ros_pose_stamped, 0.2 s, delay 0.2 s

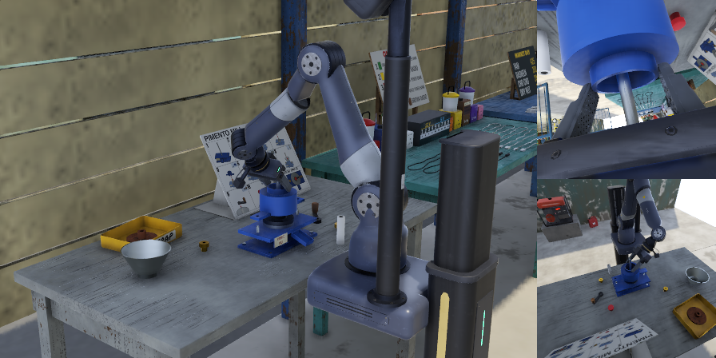R 478 -114 182, 6 -71 -70, 100 7 1, 65. Base. Camera -799 1441 817, 62 -73 -29, -77 -64 -1
pose: {position: {x: 0.4785, y: -0.1136, z: 0.1820}, orientation: {x: 0.630, y: 0.674, z: -0.260, w: 0.284}}
gripper: {position: 0.0654}
base: {forward: 0.0000, left: 0.0000, turn_left: 0.000}

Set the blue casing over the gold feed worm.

pose: {position: {x: 0.4778, y: -0.1125, z: 0.1677}, orientation: {x: 0.630, y: 0.674, z: -0.260, w: 0.284}}
gripper: {position: 0.0554}
base: {forward: 0.0001, left: 0.0002, turn_left: 0.000}
